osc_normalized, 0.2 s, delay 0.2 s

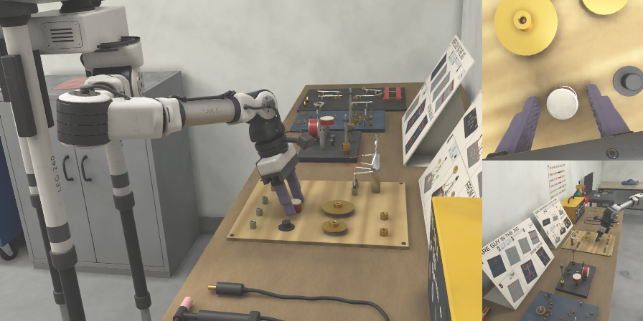R 655 -83 19, 30 -4 -95, -14 -99 0, 54. Base. Camera 854 -1147 521, -26 90 -34, 97 25 -8

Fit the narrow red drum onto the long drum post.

[0.000, 0.000, 0.000, 0.000, 0.000, 0.000, 0.75, 0.000, 0.000, 0.000]
